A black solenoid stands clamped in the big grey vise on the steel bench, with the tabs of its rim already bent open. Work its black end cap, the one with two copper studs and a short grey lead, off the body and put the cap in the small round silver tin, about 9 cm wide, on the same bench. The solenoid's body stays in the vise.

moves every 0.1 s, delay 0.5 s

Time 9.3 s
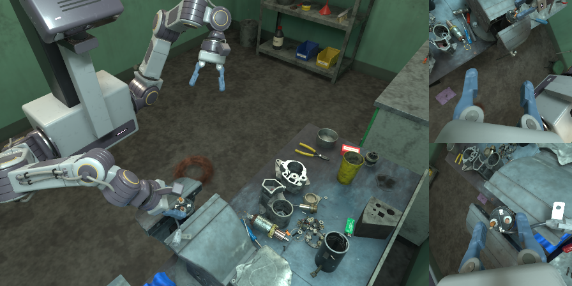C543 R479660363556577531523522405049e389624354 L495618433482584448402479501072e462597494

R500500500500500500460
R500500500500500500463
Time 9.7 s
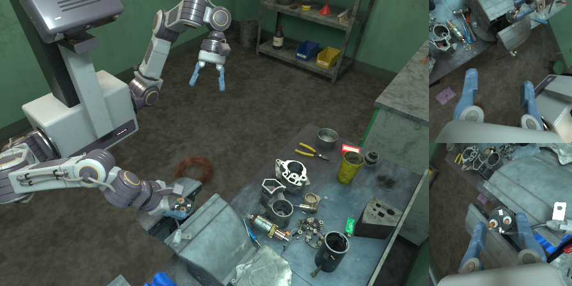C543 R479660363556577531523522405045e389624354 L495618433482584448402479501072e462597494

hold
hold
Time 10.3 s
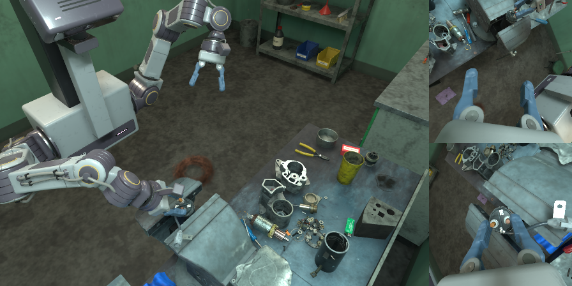C543 R479660363556576531523522405031e389624354 L495618433482584448402479501072e462597494

R500486500
R500482500496500502500
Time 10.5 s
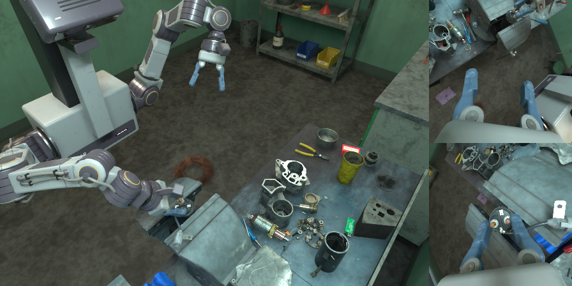C543 R479660363556576531523522405031e389624354 L495618433482584448402479501072e462597494

R500479499492500504500
R500476499487500506500
R499476498484500507500
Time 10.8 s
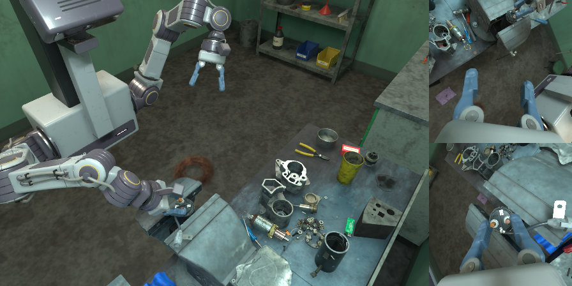C543 R479659363556577531523522405031e389623355 L495618433482584448402479501072e462597494

R499477498484500507500
R499479498486500506500
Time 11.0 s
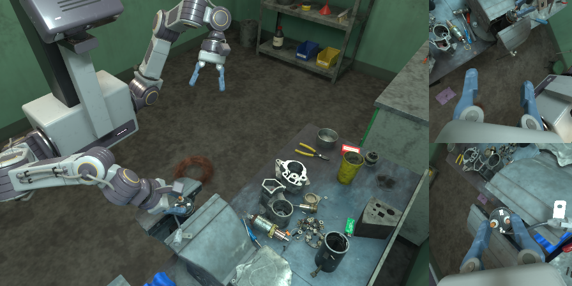C543 R479657363556577531523522405031e390622356 L495618433482584448402479501072e462597494

R500483499490500504500
R500488500493500502500
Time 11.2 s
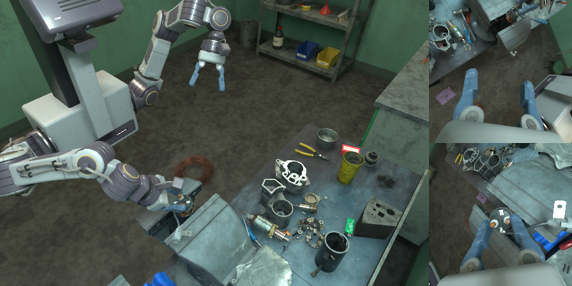C543 R479654363554579528522518404031e391618360 L495618433482584448402479501072e462597494

R500493500
hold
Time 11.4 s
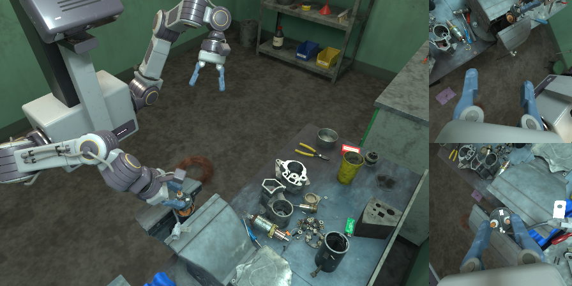C543 R479650362551583521522511403031e394614366 L495618433482584448402479501072e462597494

hold
hold
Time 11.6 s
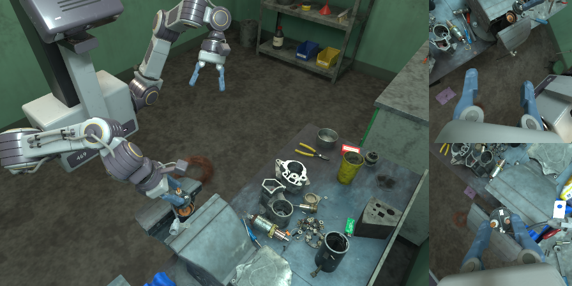C543 R478647362548586514522504402031e396612371 L495618433482584448402479501072e462597494

hold
B501502501
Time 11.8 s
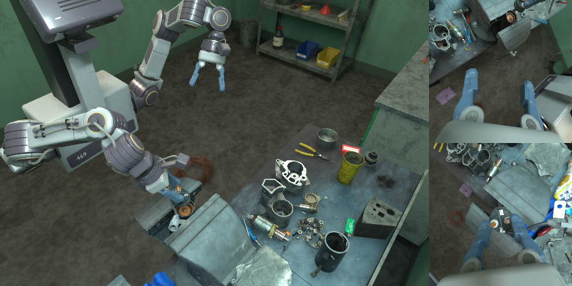C543 R478645362548587511522501402031e397611373 L495618433482584448402479501072e462597494

B502506503
B504514506
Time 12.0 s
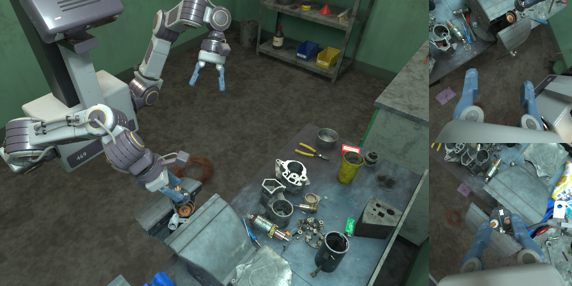C543 R478645362547587511522500402031e397611374 L495618433482584448402479501072e462597494

B507522509
B507529512
B504536515
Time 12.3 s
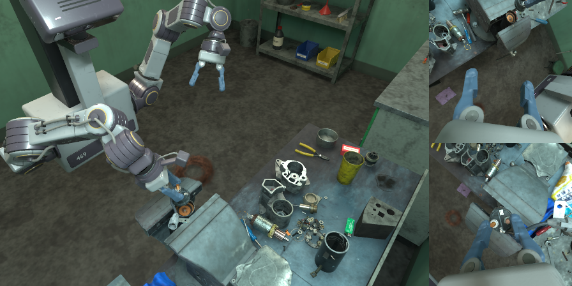C543 R478645362547587511522500402031e397611374 L495618433482584448402479501072e462597494

B501543517
B501549520
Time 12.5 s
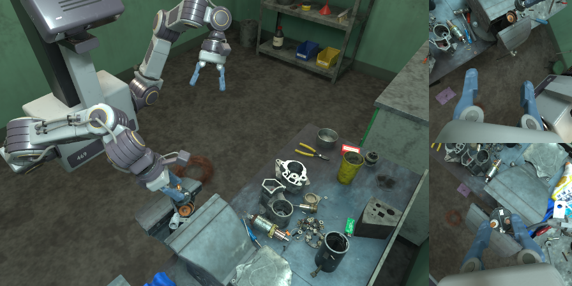C543 R480645363547587511522500402031e400611375 L496618434482584448402479500072e464597496

B502554522
B504560525
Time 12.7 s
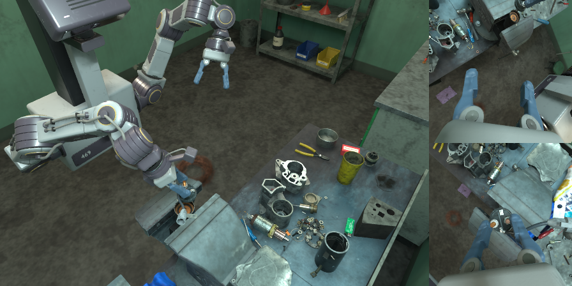C543 R486645367547587512524500403031e406611378 L501618438483584448402479499072e468597500

B505564526
B507568528
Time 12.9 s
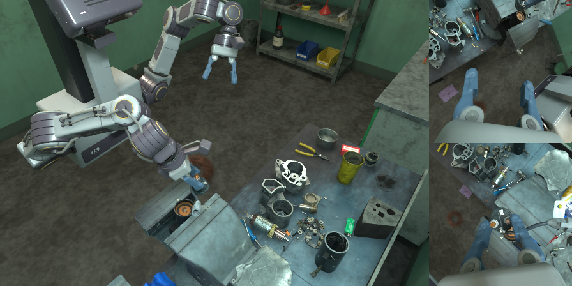C543 R494644374547587513526500403031e414611385 L507618446484584447402479496072e473597508

B509570528
B510572529
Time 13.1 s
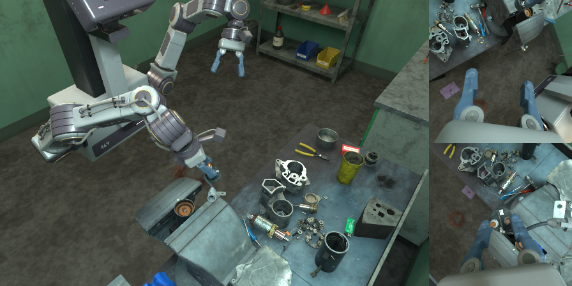C543 R503645386547587514529500404031e423611394 L514618458486584447402479493072e479597519

B512573530
B514574530
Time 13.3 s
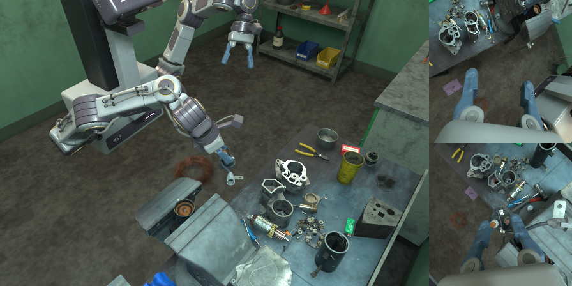C543 R514645399546587516532500405031e435611404 L523618471488584446403479490072e486597531

B515573530
B516571529
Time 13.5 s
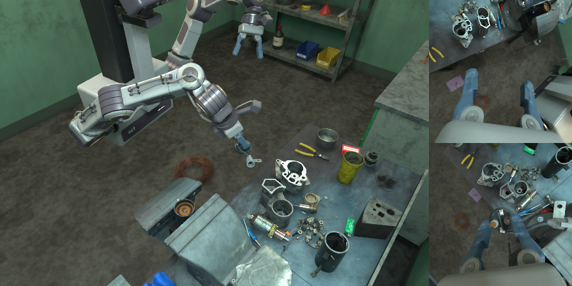C543 R527645414545587518536500407031e448611416 L533618486490584446403479486072e494597545

B517568529
B518565527
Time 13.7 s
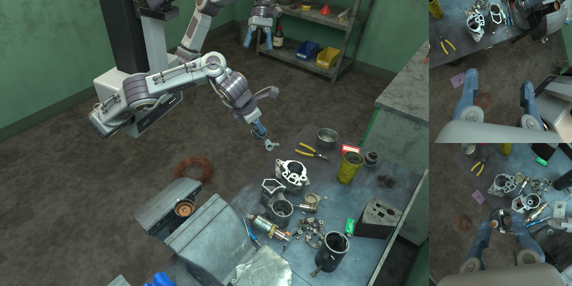C543 R541644429545587519540500408031e462611429 L543618502492584446404479482072e501597559

B518562526
B517557523
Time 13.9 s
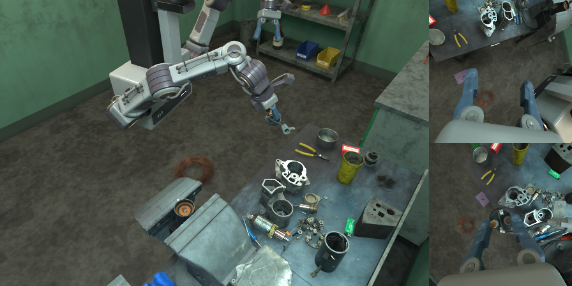C543 R554645446544587521544500410031e475611441 L553618518495584445405479478072e509597574

B516552521
B514546519
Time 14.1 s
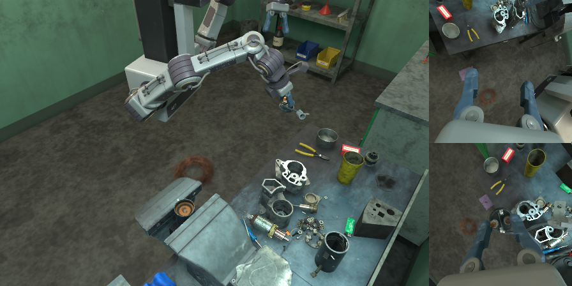C543 R567645462543587523548500412031e488611454 L563618534497584445406479474072e517597587

B512540517
B510533514
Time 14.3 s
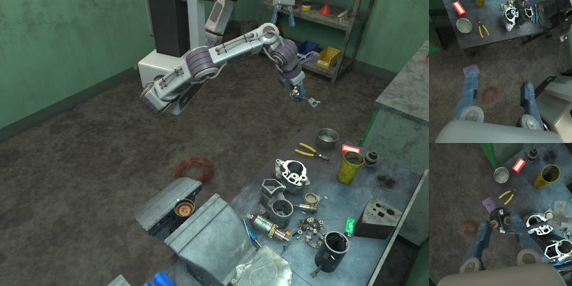C543 R578645477542587525551500414031e500611465 L572618549499584445407479470072e523597600

B508526511
B506518508
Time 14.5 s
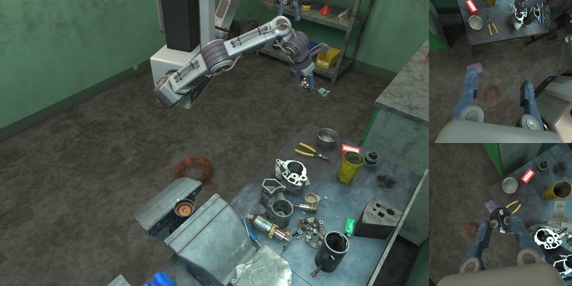C543 R588645490541587526554500416031e510611475 L579618562501584445408480467072e529597610

B503511505
hold
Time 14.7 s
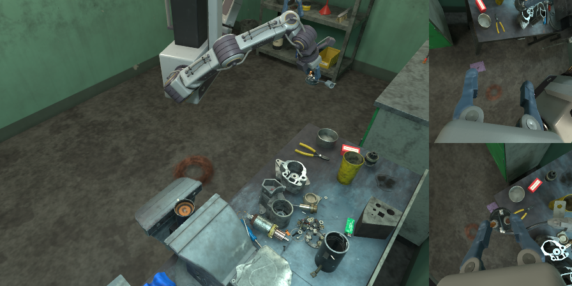C543 R596645501540587527556500417031e517611483 L585618572503584445409480464072e533597619

hold
hold
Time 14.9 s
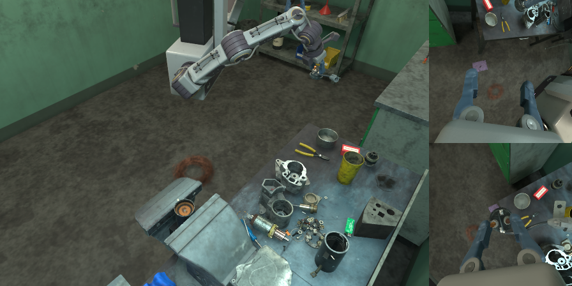C543 R601645508540587528558500418031e522611488 L589618580504584445410479463072e535597625

hold
hold
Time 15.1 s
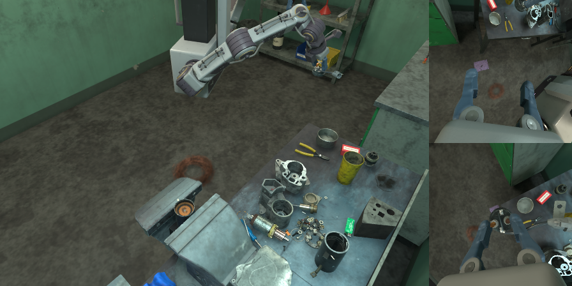C543 R604645512539587529559500419031e524611491 L591618584504584445410480462072e536597627

hold
hold
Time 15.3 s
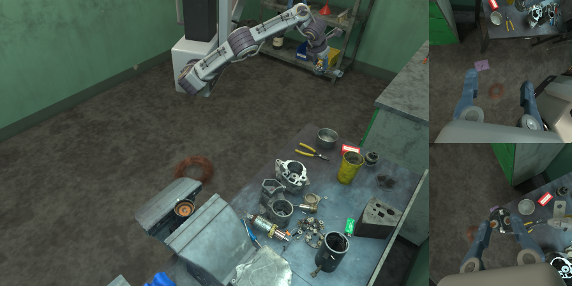C543 R604645513539587529559500419031e524611491 L591618585504584445410479462072e536597627

R502505498500501500500
R504511495499503500500
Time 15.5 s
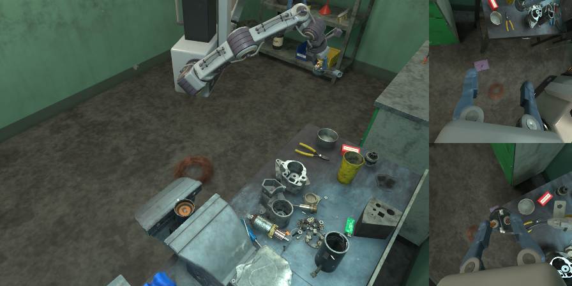C543 R603645513539587529559500419031e524611491 L590618584504584445410479462072e536597627

R508522489498507501500
R511532484497510501500
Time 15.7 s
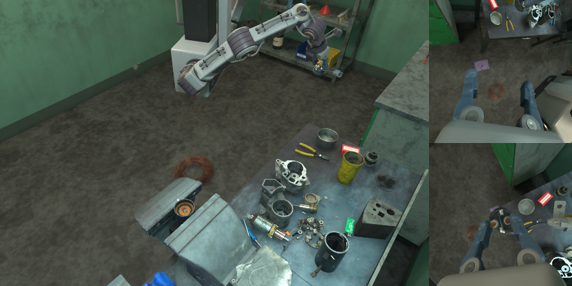C543 R604645513539587529559500419031e524611491 L590618584504584445410479462072e536597627

R515545479496513501500
R518553475496516501500
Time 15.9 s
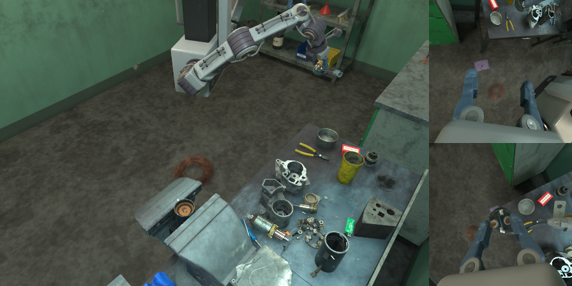C543 R604645513539587528559500419031e524611491 L590618584504584445410479462072e536597627

R519560472495518501500
R519562472495519501500
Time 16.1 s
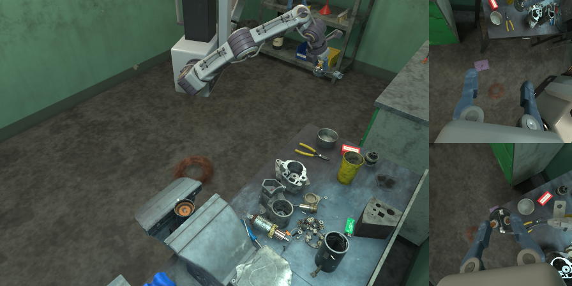C543 R605647512540588527557500418031e525612490 L590618584504584445410479462072e536597627

R518564473495519501500
R517564475495518501500
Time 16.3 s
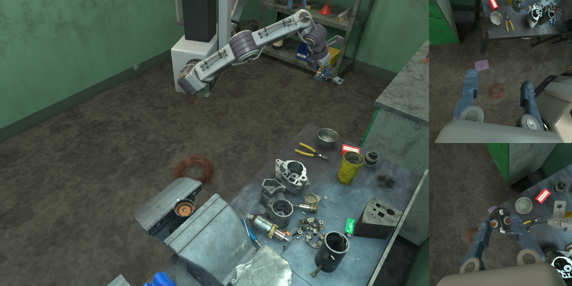C543 R607654509541588523551499414031e527614488 L590618584504584445410479462072e536597627

R514560478495517501500
R512552482495515500500
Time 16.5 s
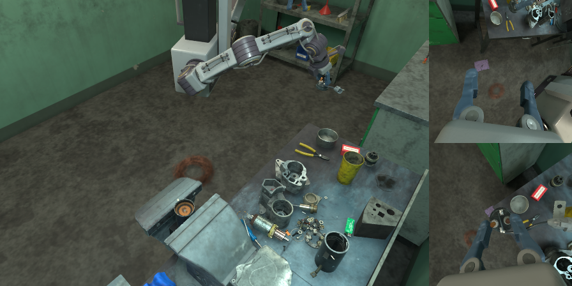C543 R610663504542589517543497410031e529618486 L590618584504584445410479462072e536597627

R508540487496512500500
R506528491497508500500
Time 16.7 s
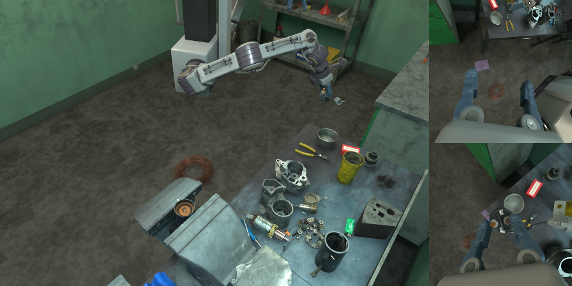C543 R613673500542590510533495406031e532623485 L590618584504584445410480462072e536597627

R503516495
hold
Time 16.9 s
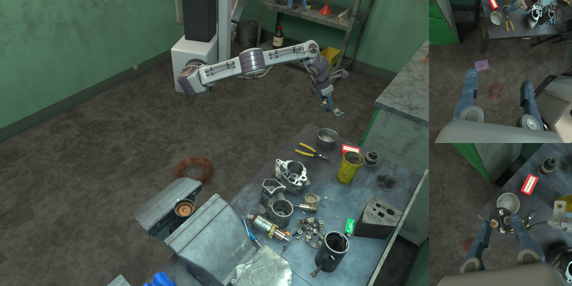C543 R616683496542591504524493403031e535628486 L590618584504584445410480462072e536597627

hold
R500501500
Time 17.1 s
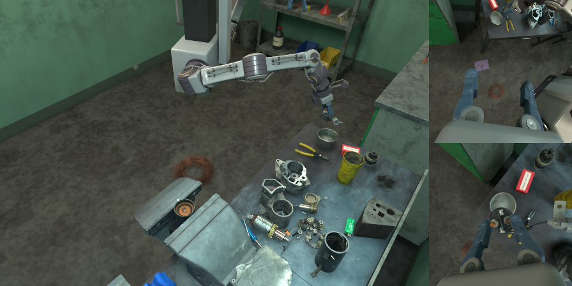C543 R617690494542591499517490402031e537633486 L590618584504584445410480462072e536597627

hold
hold
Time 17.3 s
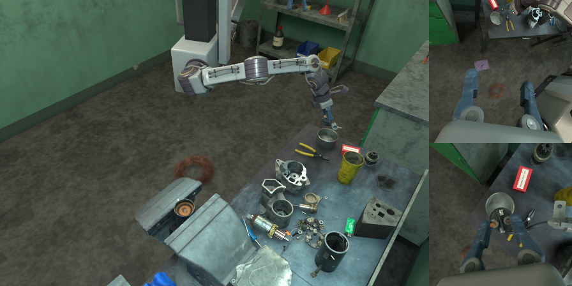C543 R618694493542591496514489402031e538635487 L590618584504584445410480462072e536597627

R502504500
R505508501
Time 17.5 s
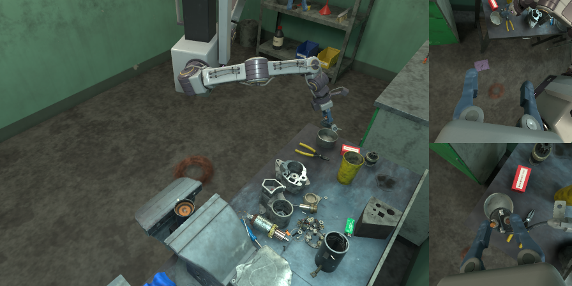C543 R618695492542591496514489402031e538635487 L590618584504584445410479462072e536597627

R509517501
R513525502500501500500
R514534501
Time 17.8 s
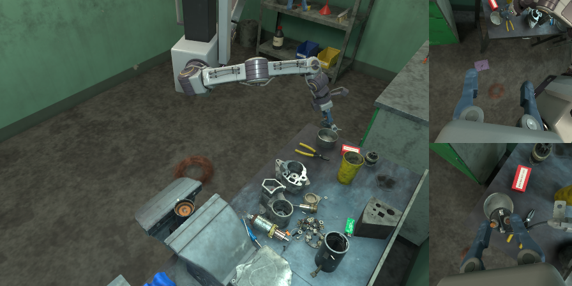C543 R618695492542591496514489402031e538635487 L590618584504584445410479462072e536597627

R514539502
R511540501
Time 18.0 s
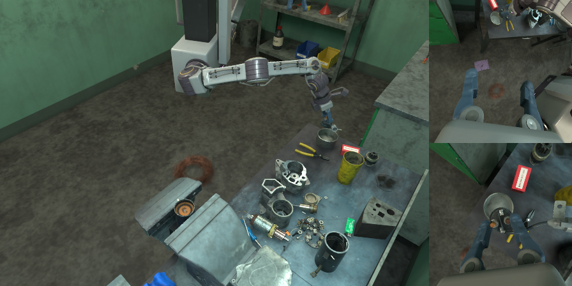C543 R618696493542591496514489402031e538636488 L590618584504584445410479462072e536597627

R507538501501500499500
R504531501
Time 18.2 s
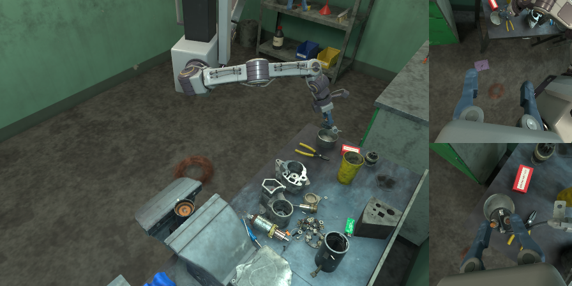C543 R620699493542591496513489401031e540639490 L590618584504584445410479462072e536597627

R502524500
R501517500
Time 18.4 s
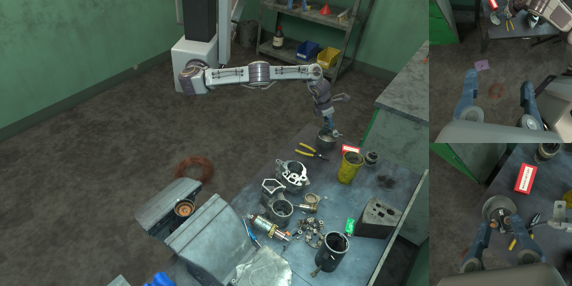C543 R622705493541591496513490401031e542644493 L590618584504584445410480462072e536597627

R501512500
hold
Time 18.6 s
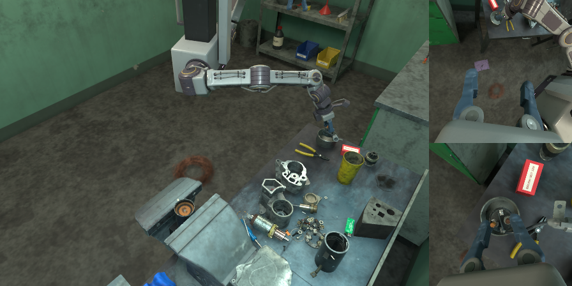C543 R624711493541591496513490401031e543650496 L590618584504584445410480462072e536597627

hold
hold
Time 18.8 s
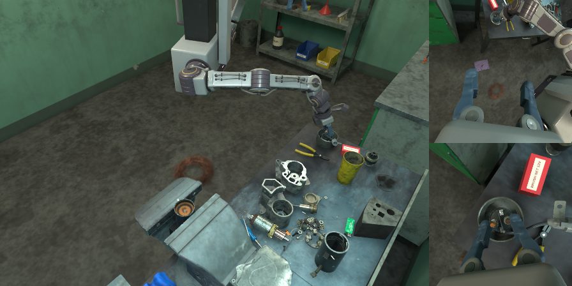C543 R624716493542591497513490401031e543653496 L590618584504584445410479462072e536597627

hold
R500500500500500500510
